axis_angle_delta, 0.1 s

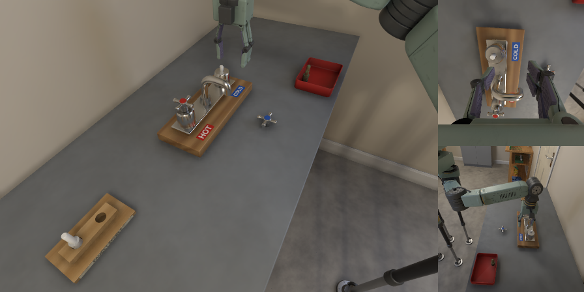R 779 -207 916, 0 0 -100, -99 -17 0, 64. Base. Camera 445 286 1243, 40 -50 -77, -80 -60 -3

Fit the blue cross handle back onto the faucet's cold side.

position: -5.1 1.1 0.5; rotation: 0.04 0.03 1.00 10.0
base: 0.0 0.0 0.0
